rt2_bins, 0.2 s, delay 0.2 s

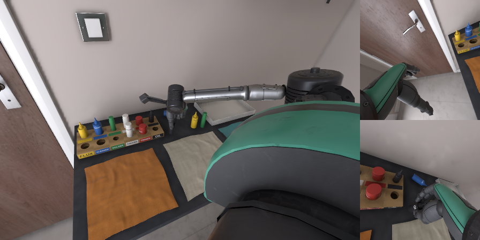R 435 -470 71, -1 0 -100, 57 -82 0, 18, tips 15 30 124, 23 62 125, 7 63 125, -10 41 58, -22 41 53. L 461 64 192, 0 0 -100, -100 0 0, 96, tips 15 12 123, 21 -106 124, 4 -106 125, -13 -107 122, -28 -104 102. Base. Head -50 35. Camera 104 -68 523, 45 -63 -63, -76 -64 8

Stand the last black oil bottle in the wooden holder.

0 142 136 137 128 129 113 247 128 128 128 128 128 128 128 128 128 128 128 128 128 128 128 128 128 128 128 128 128 0 128 128 128 128 128 128 128 128 128 128 128 128 128 128 128 128 128 128 128 128
